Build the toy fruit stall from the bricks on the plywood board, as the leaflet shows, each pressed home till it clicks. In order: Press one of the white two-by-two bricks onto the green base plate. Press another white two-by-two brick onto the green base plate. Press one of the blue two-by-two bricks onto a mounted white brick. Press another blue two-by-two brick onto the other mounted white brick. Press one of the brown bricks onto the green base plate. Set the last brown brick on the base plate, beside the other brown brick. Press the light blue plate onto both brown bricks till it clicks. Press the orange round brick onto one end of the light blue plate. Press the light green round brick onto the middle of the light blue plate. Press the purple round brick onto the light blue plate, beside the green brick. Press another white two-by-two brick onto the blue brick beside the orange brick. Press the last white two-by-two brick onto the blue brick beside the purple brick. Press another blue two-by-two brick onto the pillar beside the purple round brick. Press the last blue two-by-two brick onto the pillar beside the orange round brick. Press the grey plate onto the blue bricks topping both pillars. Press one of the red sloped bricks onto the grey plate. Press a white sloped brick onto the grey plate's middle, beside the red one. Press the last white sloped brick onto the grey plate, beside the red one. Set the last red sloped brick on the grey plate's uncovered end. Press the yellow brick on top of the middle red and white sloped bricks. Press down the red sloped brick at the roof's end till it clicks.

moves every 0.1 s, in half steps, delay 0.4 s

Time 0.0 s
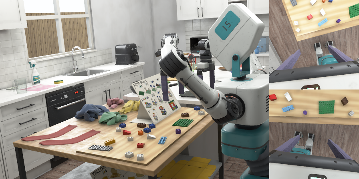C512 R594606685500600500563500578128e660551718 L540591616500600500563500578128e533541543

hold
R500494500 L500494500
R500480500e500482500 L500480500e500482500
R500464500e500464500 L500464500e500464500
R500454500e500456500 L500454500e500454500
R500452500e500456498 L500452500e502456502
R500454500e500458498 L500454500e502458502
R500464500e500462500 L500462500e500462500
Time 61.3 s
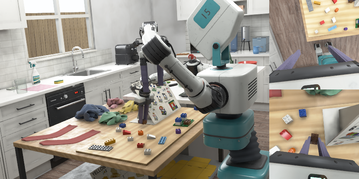C512 R503652725488598514576500566030e587570718 L517576603500600500553500585128e518526530

R578486497498536498500
R581488503500536498500
R582488509500536498500
R580488511498536498500
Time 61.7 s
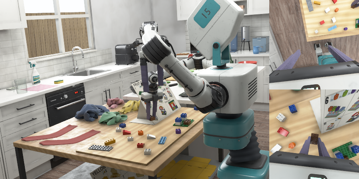C512 R519647721492598516590501543030e598562723 L517576603500600500553500585128e518526530

R580490511498536498500
R580490513500536498500e564492511
R580492513500536498500e561494507
R580496513500536498500
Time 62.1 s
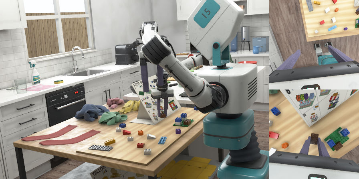C512 R536644722496598518598501517030e612560728 L517576603500600500553500585128e518526530

R578502515500536498500
R575510522500536498500
R571518524500536498500e561536507
R563528527500534498500
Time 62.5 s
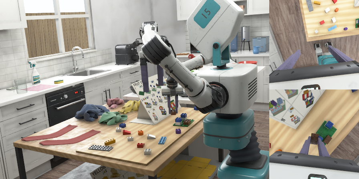C512 R554642725501598517600501490030e626560730 L517576603500600500553500585128e518526530

R552534528500530500500
R528536519500520500500
R511530509500510500500
R502518502
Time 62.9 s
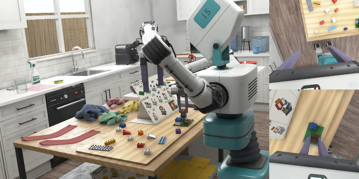C512 R571646730507599516592500461030e640566731 L517576603500600500553500585128e518526530

hold
hold
hold
hold
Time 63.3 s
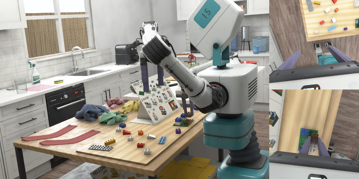C512 R575652733508599515588500452030e643569731 L517576603500600500553500585128e518526530

hold
R500512502502500500500
R500522502
R500526500e494516503
R500522500e496518502
R502516500
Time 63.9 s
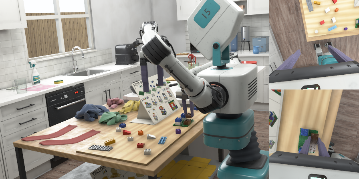C512 R575652733508599515588500452030e642569732 L517576603500600500553500585128e518526530

R500510500500498500500
hold
R500502500
hold
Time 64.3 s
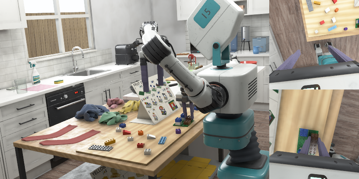C512 R575657733509598516588500452030e642572732 L517576603500600500553500585128e518526530

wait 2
R500500496
R501502494
hold
R500502498
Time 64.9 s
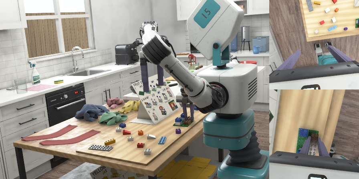C512 R575658733508598516588500453030e642572732 L517576603500600500553500585128e518526530

R500506498
R500512498
R500516500
R500522500498500500500
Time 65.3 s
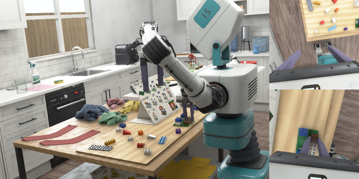C512 R575658732508598516588500452030e641572732 L517576603500600500553500585128e518526530

R500528500
R500528500
R500530500
R500528500
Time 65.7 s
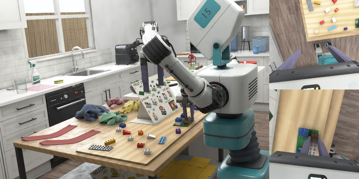C512 R575659732509598517588500452030e641572732 L517576602500600500553500585128e518526530

R500516500
R500504500
R500500500
hold
hold
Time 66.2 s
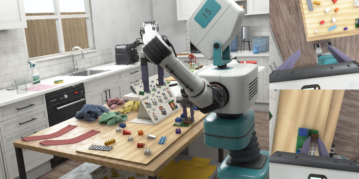C512 R575659732509598517588500452030e641573732 L517576602500600500553500585128e518526530

hold
R498500500500500500510
R500500500500500500507
hold
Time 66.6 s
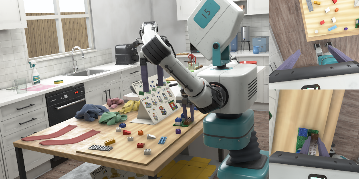C512 R575659732509598516588500452030e641573732 L517576603500600500553500585128e518526530

R500500500
hold
hold
R500496500
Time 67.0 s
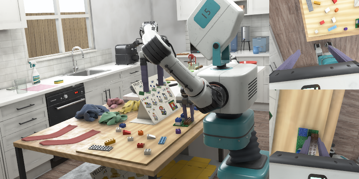C512 R575659732509598516588500452034e641573732 L517576603500600500553500585128e518526530

R500476500
R498454500
R495450494
R490458485
R473470461498498500500
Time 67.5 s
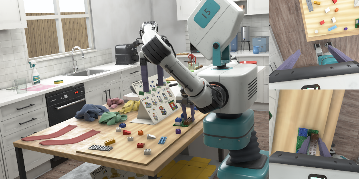C512 R575658732509598516588500452037e642572732 L517576603500600500553500585128e518526530

R455478437498498500503e442472501
R443484420496494500500e427468498
R438488412494492503506
R437492411492490503500
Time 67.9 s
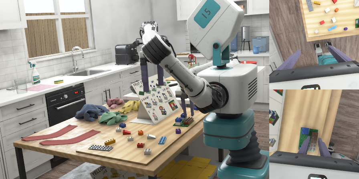C512 R573648730508598516588500452037e640570732 L517576603500600500553500585128e518526530

R437496411492490503500
R435498411493490505500
R435502409493490505504e419488477
R437510411492490503500e416492471
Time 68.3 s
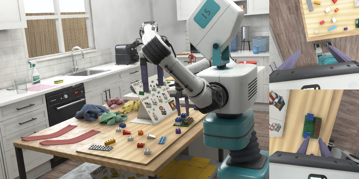C512 R561645712507599513590500457043e623564731 L517576603500600500553500585128e518526530

R438518412492490503500e416502467
R438526412493490505500e420512465
R440532412493490505500e423520462
R442536416492492503500e427522458
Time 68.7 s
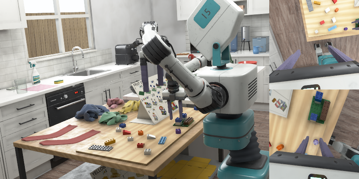C512 R547645692504600509593500464047e604562726 L517576603500600500553500585128e518526530

R447538422492492503500
R459536442494492503500
R474528463
R488516483498498502500
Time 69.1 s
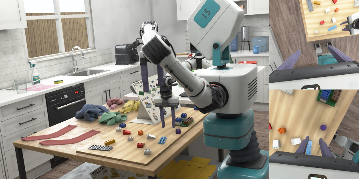C512 R534651673502600504596500471047e586565717 L517576603500600500553500585128e518526530

hold
hold
hold
hold
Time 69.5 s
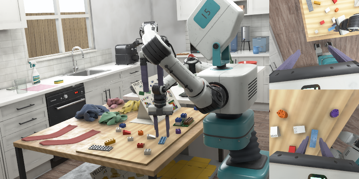C512 R526658662501600501597499475047e578570711 L517576603500600500553500585128e518526530

R500512502
R502524504498500502500
R502522502
R500512500
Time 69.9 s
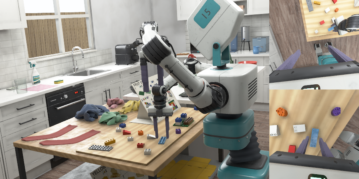C512 R526658662500600500597500475047e578570711 L517576603500600500553500585128e518526530

R500506500
hold
R500500500
R500500500500500500472
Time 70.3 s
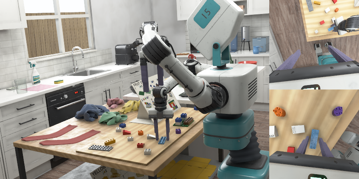C512 R526662662499600500597500475047e578572712 L517576603500600500553500585128e518526530

hold
hold
hold
hold
hold
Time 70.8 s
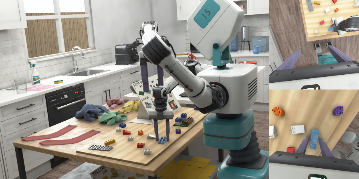C512 R526662662499600500597500475047e578572712 L517576603500600500553500585128e518526530

R500498500
R500490500
R500482500
R500478500
R500478500
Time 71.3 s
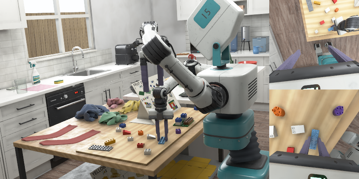C512 R526662662499600500597500475031e578572712 L517576603500600500553500585128e518526530

R500486500
hold
hold
R515486512500502500500
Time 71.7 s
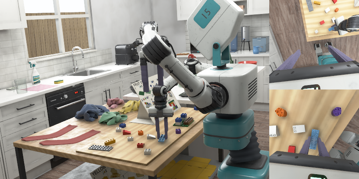C512 R526658662499600500597501475031e579570712 L517576603500600500553500585128e518526530

R533474528500504498500
R550468549500506498500
R559470562500508500500
R566476571500508500500e586482547
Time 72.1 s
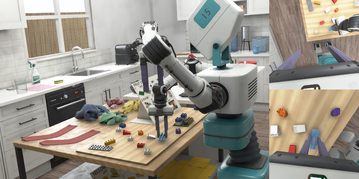C512 R528656663499600500597500474031e581569713 L517576603500600500553500585128e518526530

R569486575502508498500
R569494573502508498500
R571500572500508498500
R571504574500508498500
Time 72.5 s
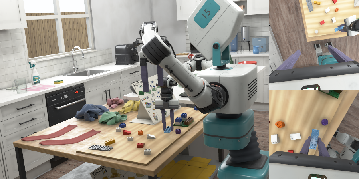C512 R540650676499600499595501469031e597565723 L517576603500600500553500585128e518526530

R569504575502508498500
R561504580502508498500e594512511
R556504582500508498500e589512504
R548504587500508498500
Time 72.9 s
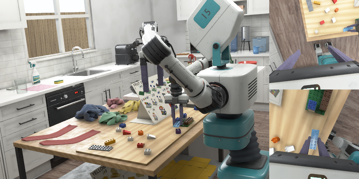C512 R555649692499600499593501464031e618567731 L517576603500600500553500585128e518526530

R541506592502510498500
R531508591502508500500
R523512582502506500500
R515516559502506500500
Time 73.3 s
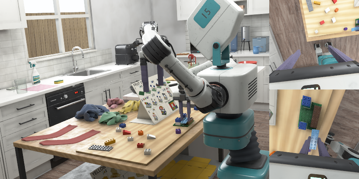C512 R567650710500600499591500458031e639571732 L517576603500600500553500585128e518526530

R506520532
R501516512
R500510504
hold
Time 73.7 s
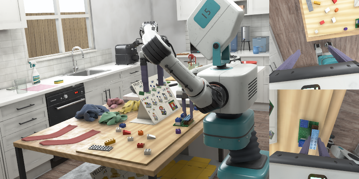C512 R573653727500600499588500453031e647574731 L517576603500600500553500585128e518526530

hold
hold
hold
hold
R500502496
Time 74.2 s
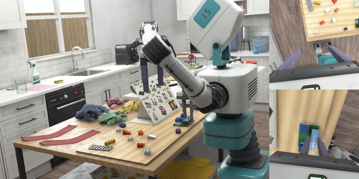C512 R573655728500600500588500453031e647575731 L517576603500600500553500585128e518526530

R501504494
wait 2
R500508496
R500512498
R500514500
R500516500
R500512500
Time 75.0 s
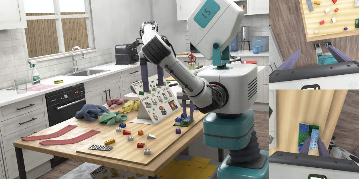C512 R573655728500600500588501453031e647575731 L517576603500600500553500585128e518526530

R500508500
R500506500
hold
hold
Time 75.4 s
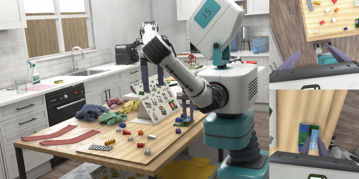C512 R573655728500600500588500453031e647575731 L517576602500600500553500585128e518526530

R500506500500500500510
R500506500500500500507
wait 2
R500494500
R500480500
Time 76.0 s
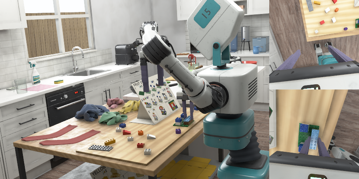C512 R573655728500600500588500453034e647575731 L517576602500600500553500585128e518526530

R500474500
R500480500
R500488498
R500494500
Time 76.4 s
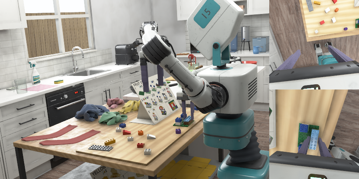C512 R573654728500600500588500453038e648575731 L517576603500600500553500585128e518526530

hold
hold
R500500500500500500475
hold
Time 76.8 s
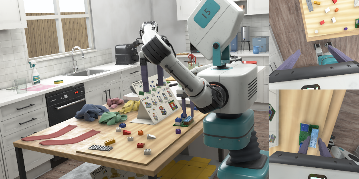C512 R573651728500600500588500453038e648574731 L517576603500600500553500585128e518526530

hold
hold
hold
hold
R500506500
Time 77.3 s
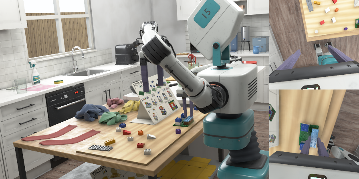C512 R573651728500600500588500453013e648574731 L517576603500600500553500585128e518526530

R500514500
R500522500
R500526500e494498501
R500532500
R500544500
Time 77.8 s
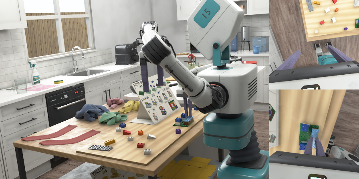C512 R573652728500600500588500453013e648575731 L517576603500600500553500585128e518526530

R500548500
hold
R500538500
R500524500
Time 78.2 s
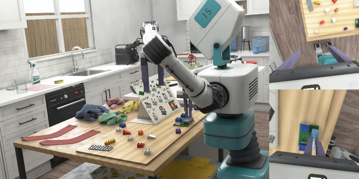C512 R573653728499600501588501453013e647574731 L517576602500600500553500585128e518526530

R500514500
R500508500
R500504500
hold
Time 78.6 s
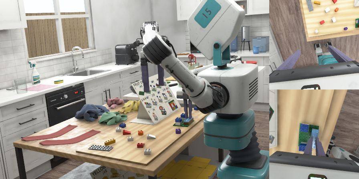C512 R573654728500600500588500453013e647574731 L517576602500600500553500585128e518526530

hold
R497490494
R494480485500500500508
R483478460500502500500
R472486435500506500523
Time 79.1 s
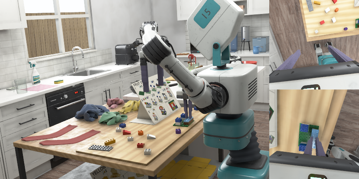C512 R573653728500600500588500453013e647574731 L517576602500600500553500585128e518526530

R465492419500510500500e448480506
R460496414500512500512e434476503
R454504415500512500500e422478501
R450510417498512500500e417482497
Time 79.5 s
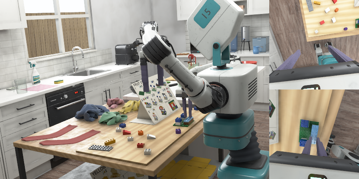C512 R570650720500600500587500451036e643572732 L517576603500600500553500585128e518526530

R449514419498512500500
R449518425498512500500
R462520446498508502500
R476520468498506502500
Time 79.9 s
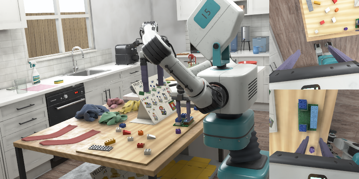C512 R560650701500600501582500443048e627568732 L517576603500600500553500585128e518526530

R488512485
hold
hold
hold
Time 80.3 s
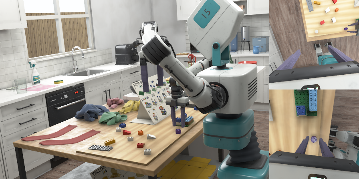C512 R552654689500600500578500437048e612567730 L517576603500600500553500585128e518526530

hold
R476490505500506500500
R451478508500512500500
R424476509500518500500
R407478511502522500500
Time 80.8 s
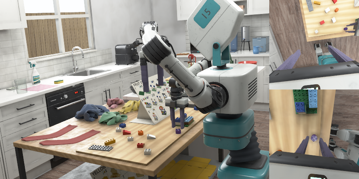C512 R551655688500600500578500437048e611568730 L517576603500600500553500585128e518526530

R397486512500524500500e421490463
R397496512500526500500e421500459
R397504512502526502500
R396510510502524502500
